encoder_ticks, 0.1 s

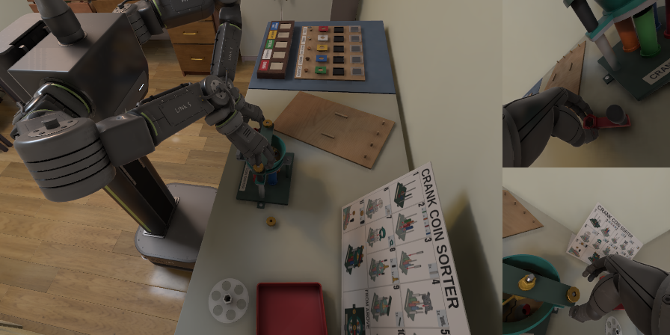R joints 118 35 -120 119 66 -76 107, 510 -133 1015, 0 0 -100, 94 -34 0, 52, tips 12 7 104, 20 72 105, 6 71 105, -8 34 55, -18 33 50. L joints 97 34 -134 126 30 -68 120, 440 129 840, -1 0 -100, -100 -9 1, 21, tips 13 -23 104, 20 -56 105, 5 -56 105, -8 -35 47, -18 -35 43. Torso joints 722. Base. Camera 629 -543 1556, -19 57 -80, 98 19 -10
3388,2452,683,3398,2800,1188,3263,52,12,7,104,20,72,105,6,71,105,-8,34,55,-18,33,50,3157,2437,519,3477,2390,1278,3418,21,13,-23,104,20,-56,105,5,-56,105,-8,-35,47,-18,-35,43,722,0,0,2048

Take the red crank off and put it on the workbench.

3389,2452,683,3398,2801,1188,3261,52,12,6,104,20,72,105,6,71,105,-8,34,55,-18,33,50,3136,2442,528,3469,2376,1274,3413,6,14,-38,100,19,-48,103,5,-48,103,-8,-35,47,-18,-34,44,721,0,0,2048
